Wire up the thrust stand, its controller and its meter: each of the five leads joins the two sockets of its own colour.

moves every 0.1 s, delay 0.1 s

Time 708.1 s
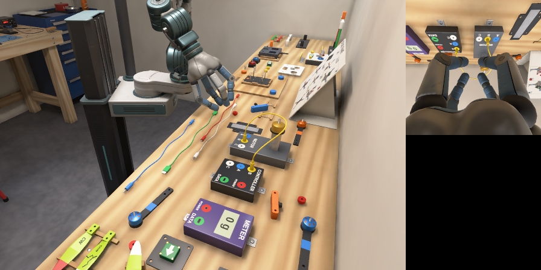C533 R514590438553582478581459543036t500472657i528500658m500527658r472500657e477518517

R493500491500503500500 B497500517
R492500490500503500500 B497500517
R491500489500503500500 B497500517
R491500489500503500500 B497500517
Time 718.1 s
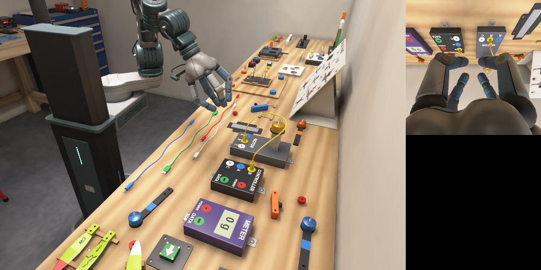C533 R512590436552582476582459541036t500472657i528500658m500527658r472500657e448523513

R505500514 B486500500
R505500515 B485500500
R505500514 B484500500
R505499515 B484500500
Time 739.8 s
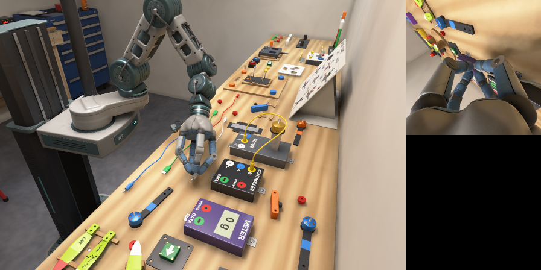C533 R494624395493561421597521508011t500488656i518500657m500517657r487500655e468530474

R500498462496499488500
R499499464496499489500t500499500i496500498m500497498r500500501
R499499471497499492500i497500499m500498499r499500501
R499499481498499494500
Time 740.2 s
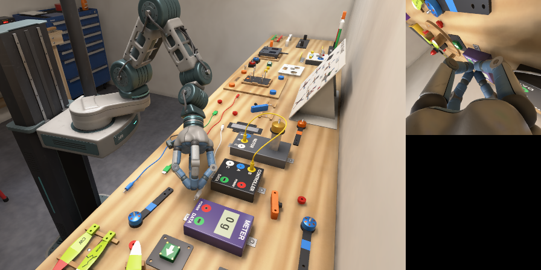C533 R494623378504557418600504508007t500488656i514500655m500514655r488500656e467529462

R499500491
Rt500498501i503500501m500503501r498500501
Rt500501500i498500499m500498499r503500499
Rt500503499i495500498m500495498r506500497
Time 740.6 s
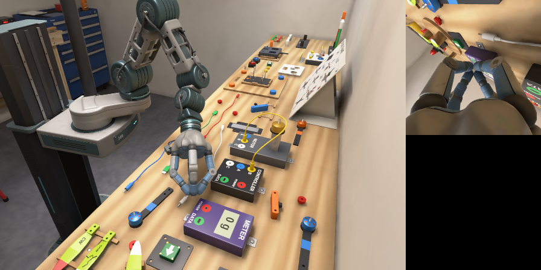C533 R493623376506556417600502509009t500487656i515500656m500515656r487500656e467529460

Ri494500497
Ri495500498m500495498r506500497
R501502500t500497502i503500503m500503503r496500502
R502505499m500503503
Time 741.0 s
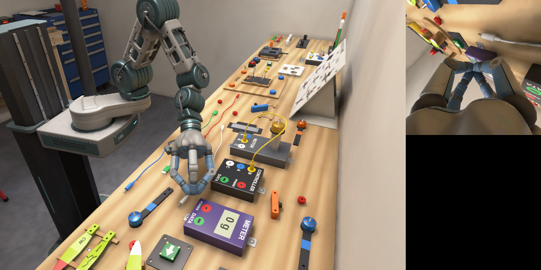C533 R493623376506556417600502509005t500488656i512500655m500512655r489500655e467529460

R502508499
R502509499t500494500i506500501m500506501r493500501
R502507499m500505500
R501504499
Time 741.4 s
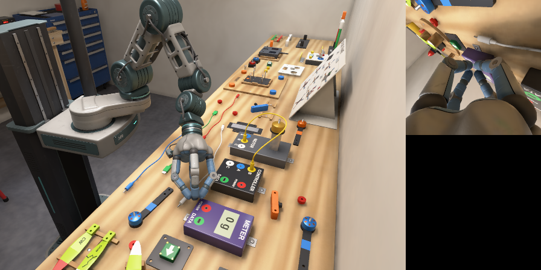C533 R494627375506556417600502509017t500482657i518500658m500518658r482500657e469532458

R501501499
R501500500499501500500
R501502501497503501500
R502503501494505503500
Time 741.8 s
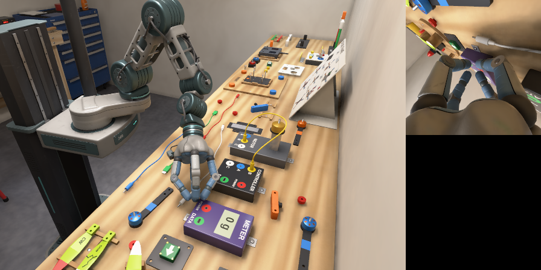C533 R495627375505555416600502507021t500480657i520500658m500520657r480500657e470533458

R502502501493505503500
R502502501494504502500
R501501501
R501500500499501501500
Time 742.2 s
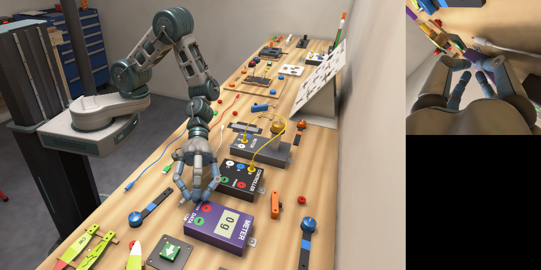C533 R495628375498548412600506501021t500480657i520500658m500520657r480500657e477539460

hold
R500500500
Rt500494500i506500499m500505500r495500500
R499497501i507500499
R497493502501500501500i507500499m500505500r495500500
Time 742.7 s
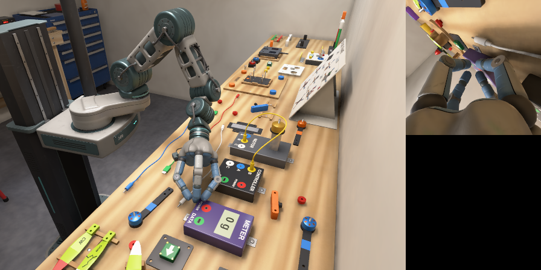C533 R495628375497547412600507500022t500479657i521500658m500521657r480500657e478540460

R496492506507502507500i503500500m500503500r497500500
R496493511514504514500
R499496516522504521500i499500501
R500499519528504525500
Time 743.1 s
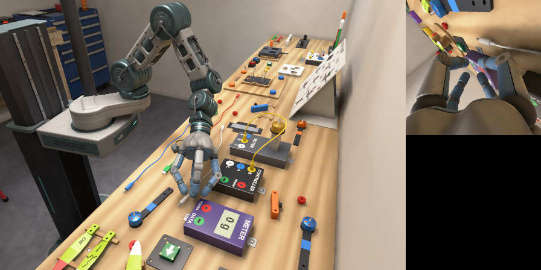C533 R494625379486558420598521499032t500474657i527500657m500526657r475500657e474534462

R502501517527503521500
R502501512520502514500
R500501506511501507500
R500501502
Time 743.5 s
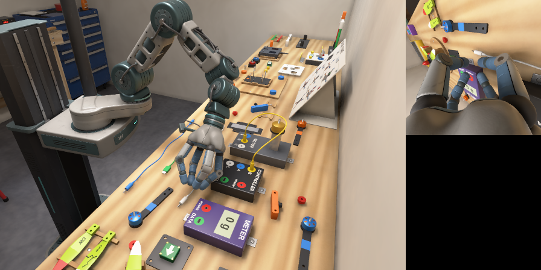C533 R494625386467574442589545506032t500474657i526500658m500526657r474500657e477534458

hold
hold
R496503497500501500500i498500500m500499500r501500500
R491508494500503500500t500503499i494500498m500494498r506500498
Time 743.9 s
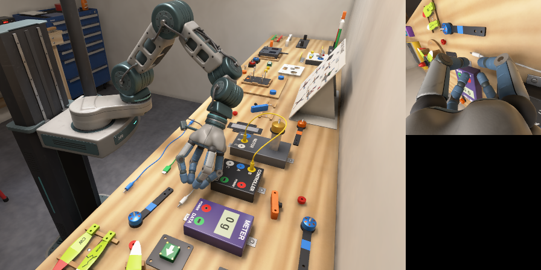C533 R494625387465575444588546507032t500474657i526500658m500526657r474500657e477534457

R487513491500504500500t500499500i499500500m500499500r501500500
R485516489500505500500t500503499i495500498m500496498r505500498e503509490
R488515490t500500501i502500501m500501501r498500501
R493512493500501500500m500501501
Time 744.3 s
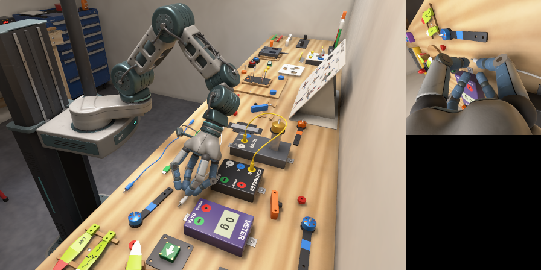C533 R488631382462575447589546501028t500476657i522500657m500523656r478500656e478537453

R496509496
R498507498t500505500i496500500m500496500r504500500
R499504499i495500500m500495500r505500500
R500504499t500506500
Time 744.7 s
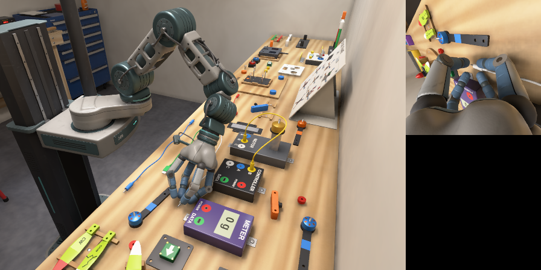C533 R486635381462575447589546501024t500478658i521500657m500521657r478500657e479538451

R500503499t500505500i497500501m500500501r505500500
Rt500504500i497500501m500503501r505500500
Rt500502499i497500499m500497499r504500499
Rt500503498i495500497m500494498r505500497
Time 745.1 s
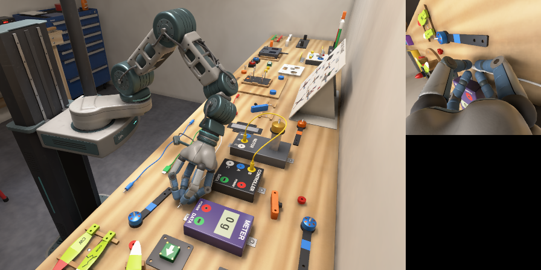C533 R486635381462575447589546501016t500484658i517500657m500519657r483500657e479539451

Rt500502498
Ri495500497m500494498
R499501500
R499499500
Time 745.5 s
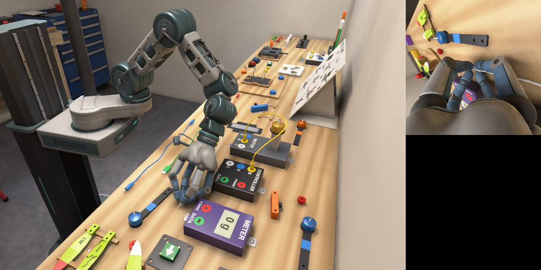C533 R486635381462575447589546501012t500486656i517500656m500517656r487500655e479539451

R500494501
R500489501
R501489501
R501492501
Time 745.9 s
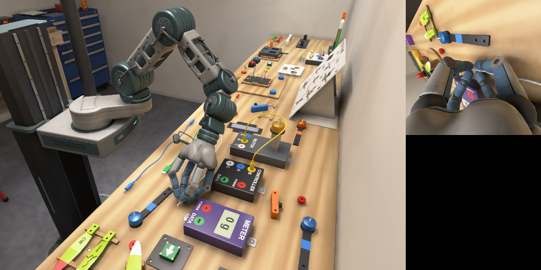C533 R486632381462575447589546501012t500486655i517500656m500518657r487500655e478537452

hold
R500499500
hold
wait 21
R500495498499500499500
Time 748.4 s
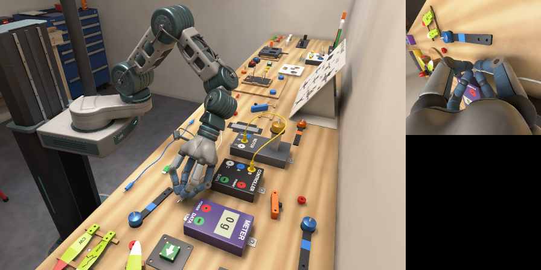C533 R486631381462575447589546501012t500486655i517500656m500518657r487500655e478537452

R499490495497499496500
R499487493493496489500
R500486492489493483500
R502487490488492480500
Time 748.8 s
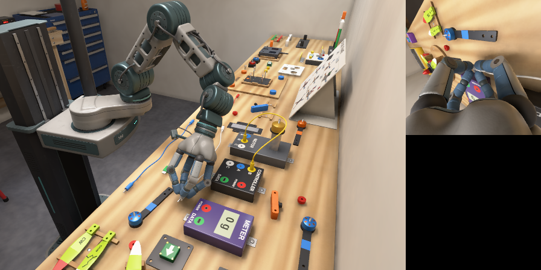C533 R487627379469575442592539501012t500486655i517500656m500518657r487500655e473533454

R504491488488491479500
R506495487489491479500
R506498487490492481500
R506504489493495486500
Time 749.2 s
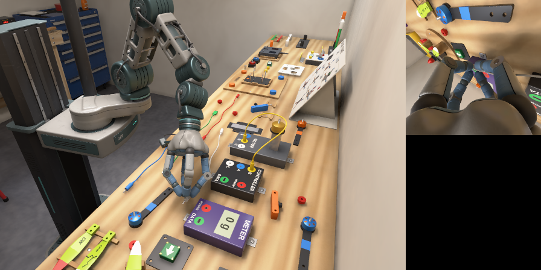C533 R489623374499568427599511509012t500486655i517500656m500518657r487500655e462526458

R506508491497497492500
R504509494
R502508497
R502505499t500498500i497500498m500496498r499500500
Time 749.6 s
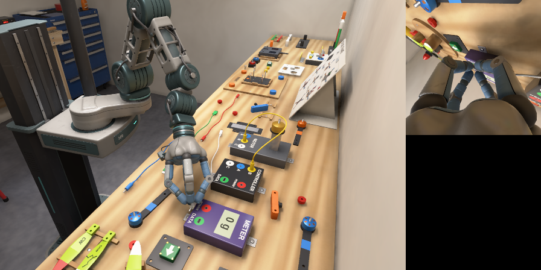C533 R492626370512563423599498514012t500486655i517500656m500518657r487500655e462528454

R502503500t500496501i501500500m500500499r495500502
R501501500499501500500t500494502i503500501m500502501r493500503
R501501501497502501500m500502501
R502502502493505504500i503500501m500502501
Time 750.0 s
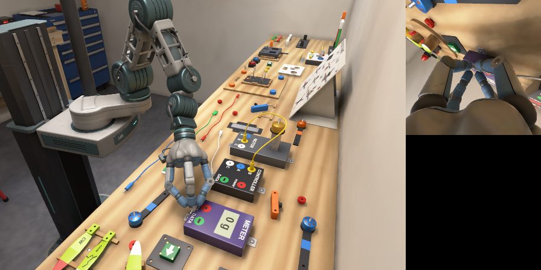C533 R492627370512562422599498513018t500482657i518500657m500519657r483500656e464529454

R503504502489509506500
R503504503488509505500
R502502502491507504500i500500501r499500500
R501500501495504502500i499500500
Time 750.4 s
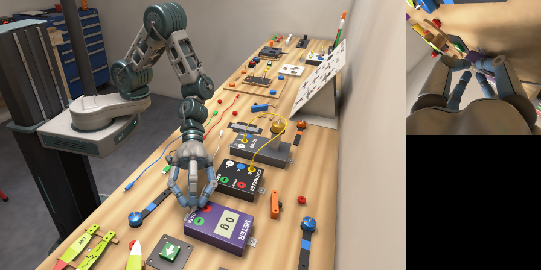C533 R493628370500551414600505503022t500480657i521500657m500521658r481500657e473537456

Ri499500500
Rm500499499
hold
Rt500505500i499500499m500494499r505500500
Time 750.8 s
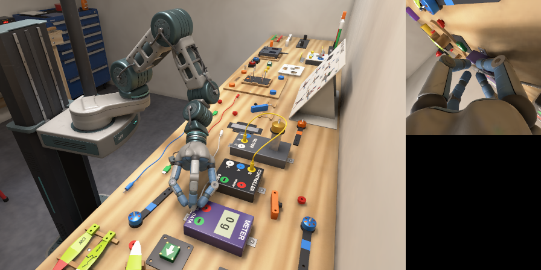C533 R493628370496548412600507500022t500480657i521500658m500521658r480500657e476540457

Rm500499500
Rt500505500m500501500
Rt500501500m500499500r501500500
Rt500502498i493500497m500493497r504500497
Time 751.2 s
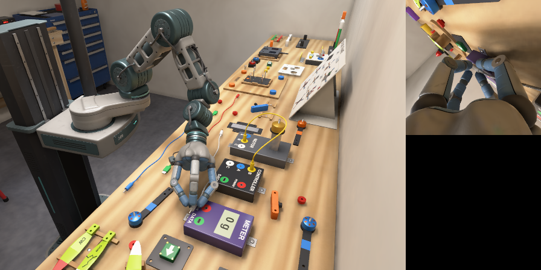C533 R493628370496548412600507500016t500485657i521500658m500520658r484500657e476540457

Rt500505497i489500495m500488495r508500495
Rt500507496i485500493m500485493r512500493
Rr509500495
Rt500501499i491500496m500491496r503500499
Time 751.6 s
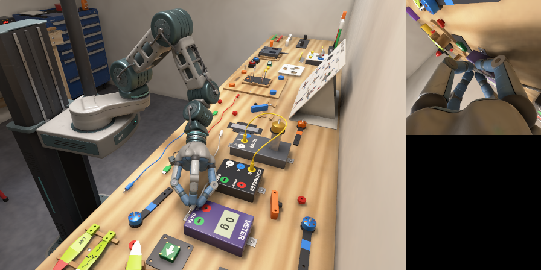C533 R493628370496548412600507500009t500489655i519500657m500517657r490500654e476540457

Rt500497501i497500499m500497499r497500502
hold
hold
Rt500501500i493500497m500494497r501500499
